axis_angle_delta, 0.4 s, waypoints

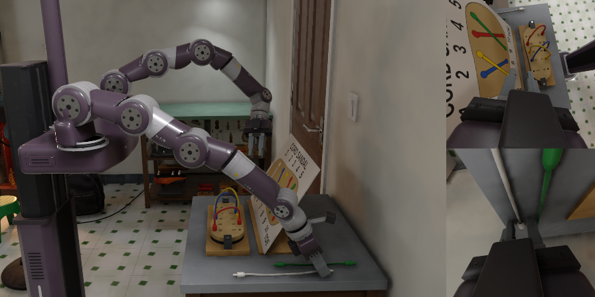R 696 -257 817, 49 3 -87, -7 100 0, 28. L 545 119 1030, -13 -61 -78, -95 30 -8, 24. Base. Camera 428 -1221 1433, 0 96 -27, 100 -1 -1

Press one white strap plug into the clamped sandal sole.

right position: 0.0 0.0 -0.1; rotation: -0.69 -0.19 0.70 0.5; gripper: 0.0
left position: 0.0 0.0 0.0; rotation: -0.37 -0.74 0.55 0.2
base: 0.0 0.0 0.0
